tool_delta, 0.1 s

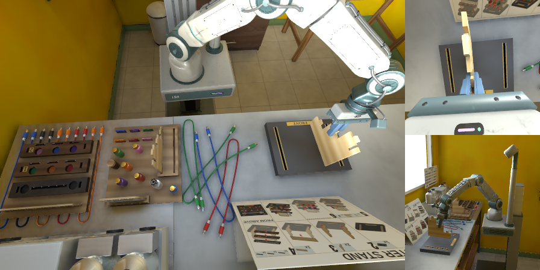R 465 576 261, 1 97 -24, -100 -1 -6, 6. Base. Camera 740, 1 92 40, 100 -1 0

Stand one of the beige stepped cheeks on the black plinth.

R501446500500501500494
